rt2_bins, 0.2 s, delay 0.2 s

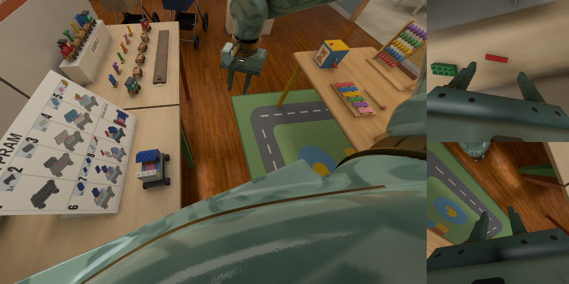R 440 -240 230, 0 0 -100, 66 75 0, 39. L 483 515 90, 0 -2 -100, -75 66 -1, 84. Base. Camera 120 -24 555, 44 -18 -88, -38 -93 0

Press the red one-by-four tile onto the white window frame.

0 128 128 128 128 128 128 164 128 129 125 129 127 130 60 128 128 128
